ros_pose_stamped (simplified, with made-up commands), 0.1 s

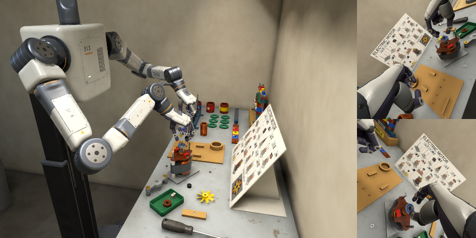R 464 26 178, 2 0 -100, 97 26 2, 24, tips 15 28 124, 24 67 125, 6 68 125, -10 40 66, -21 39 60. L 437 250 178, 0 0 -100, -87 50 0, 10, tips 17 -29 106, 17 -65 108, 6 -44 74, -10 -40 66, -22 -39 59. Base. Camera 668 -846 644, -22 89 -39, 97 24 -1
right_pose: {position: {x: 0.4640, y: 0.0256, z: 0.1780}, orientation: {x: 0.608, y: 0.794, z: 0.004, w: 0.007}}
right_gripper: {position: 0.0243}
right_thumb: {thumb_x: 0.0153, thumb_y: 0.0280, thumb_z: 0.1241}
right_index: {index_x: 0.0239, index_y: 0.0669, index_z: 0.1251}
right_middle: {middle_x: 0.0062, middle_y: 0.0678, middle_z: 0.1248}
right_ring: {ring_x: -0.0099, ring_y: 0.0405, ring_z: 0.0656}
right_little: {little_x: -0.0215, little_y: 0.0387, little_z: 0.0596}
left_pose: {position: {x: 0.4374, y: 0.2499, z: 0.1777}, orientation: {x: -0.502, y: 0.865, z: 0.000, w: 0.001}}
left_gripper: {position: 0.0100}
left_thumb: {thumb_x: 0.0174, thumb_y: -0.0293, thumb_z: 0.1063}
left_index: {index_x: 0.0175, index_y: -0.0648, index_z: 0.1077}
left_middle: {middle_x: 0.0062, middle_y: -0.0436, middle_z: 0.0739}
left_ring: {ring_x: -0.0102, ring_y: -0.0401, ring_z: 0.0659}
left_little: {little_x: -0.0217, little_y: -0.0391, little_z: 0.0595}
base: {forward: 0.0000, left: 0.0000, turn_left: 0.000}

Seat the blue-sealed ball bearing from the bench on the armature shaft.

right_pose: {position: {x: 0.4640, y: 0.0257, z: 0.1782}, orientation: {x: 0.607, y: 0.794, z: 0.004, w: 0.008}}
right_gripper: {position: 0.0120}
right_thumb: {thumb_x: 0.0163, thumb_y: 0.0380, thumb_z: 0.1221}
right_index: {index_x: 0.0229, index_y: 0.0609, index_z: 0.1241}
right_middle: {middle_x: 0.0061, middle_y: 0.0618, middle_z: 0.1238}
right_ring: {ring_x: -0.0099, ring_y: 0.0405, ring_z: 0.0636}
right_little: {little_x: -0.0205, little_y: 0.0397, little_z: 0.0576}
left_gripper: {position: 0.0106}
left_thumb: {thumb_x: 0.0172, thumb_y: -0.0298, thumb_z: 0.1064}
left_index: {index_x: 0.0171, index_y: -0.0648, index_z: 0.1077}
left_middle: {middle_x: 0.0061, middle_y: -0.0439, middle_z: 0.0739}
left_little: {little_x: -0.0217, little_y: -0.0396, little_z: 0.0593}
